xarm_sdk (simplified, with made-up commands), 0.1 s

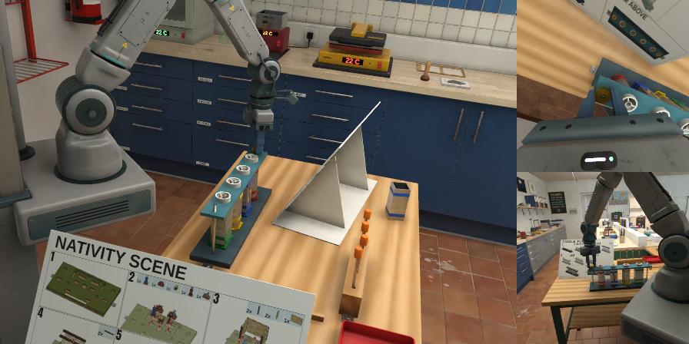R 516 -45 154, 0 0 -100, -38 -93 0, 29. Base. Camera -248 -1070 714, 54 71 -45, 82 -57 8
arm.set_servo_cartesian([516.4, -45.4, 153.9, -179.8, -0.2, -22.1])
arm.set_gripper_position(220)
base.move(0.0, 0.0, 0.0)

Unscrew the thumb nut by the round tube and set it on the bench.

arm.set_servo_cartesian([515.6, -45.0, 153.8, -179.8, -0.2, 6.4])
arm.set_gripper_position(0)
base.move(-0.1, 0.0, 0.0)
